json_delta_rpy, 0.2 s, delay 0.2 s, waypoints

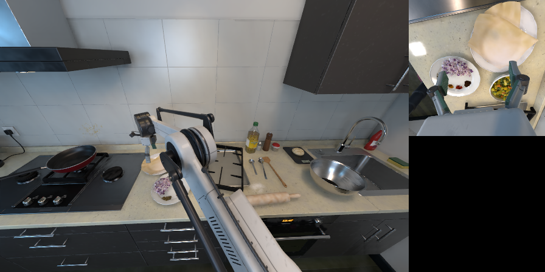R 771 505 173, 0 0 -100, 100 0 0, 121. Base. Camera 70 196 726, 86 -3 -51, -4 -100 0

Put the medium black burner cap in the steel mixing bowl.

{"arm": {"position": {"x": 0.0, "y": 0.2, "z": -0.1}, "rotation": {"roll": -0.1, "pitch": 0.0, "yaw": 0.0}}, "base": {"forward": 0.1, "left": 71.9, "turn_left": -0.1}}
